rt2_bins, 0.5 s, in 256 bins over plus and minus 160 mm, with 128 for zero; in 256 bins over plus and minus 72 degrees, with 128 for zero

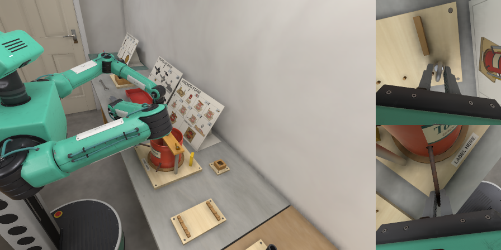R 436 57 73, 27 -22 -94, -62 -78 0, 9. L 620 247 43, 0 0 -100, 96 -27 0, 23. Base. Camera 322 -751 768, 37 72 -58, 91 -40 8

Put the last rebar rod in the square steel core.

0 142 117 129 128 128 128 255 128 128 128 128 128 128 201 128 128 128
